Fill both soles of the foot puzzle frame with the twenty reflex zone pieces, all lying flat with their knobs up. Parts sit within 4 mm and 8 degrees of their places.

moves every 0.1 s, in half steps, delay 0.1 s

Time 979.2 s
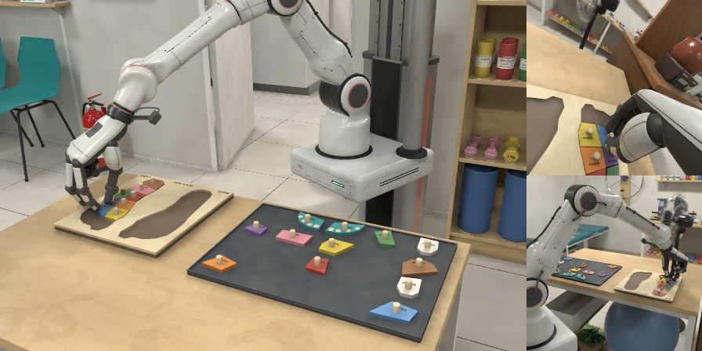C524 R403639535498600503417500444014t520549677i534583678m509585678r486558588l470557579e511534604

R510468500t500499500i500502500m500501500r500499502l500499502
R522460496500498500500t501499500r500500503
R544462492500496500500r500500503l500500502
R572472488500494500500r500500503l500500503
R592484484500492498500
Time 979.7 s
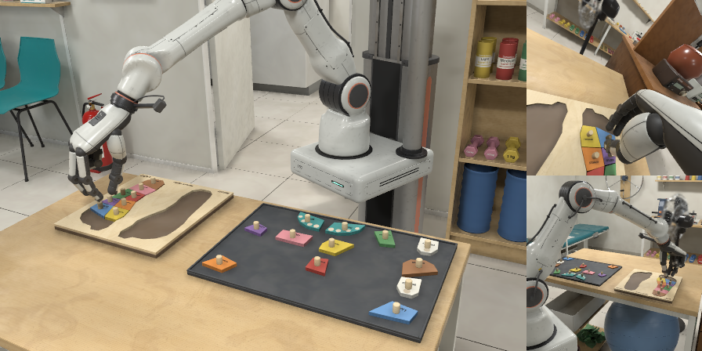C524 R407631534498600502418499443016t521548677i534585678m509585678r486558591l470556582e516530606

R600492482500492498500r500499502
R604498482500492498500
R604500482500492498500
R602500482500494496500
R604500482500494496500
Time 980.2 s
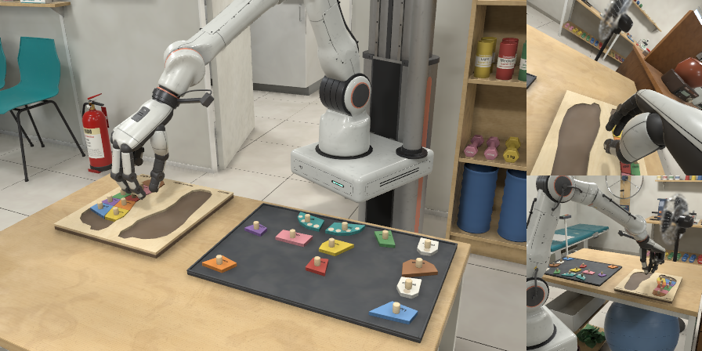C524 R434629529497600502422499437016t521548677i534585678m509585678r486557593l469556584e532522611

R604500482500492498500
R604498482500492498500
R604498482500492496500
R606500482500492496500
R604500482500492496500
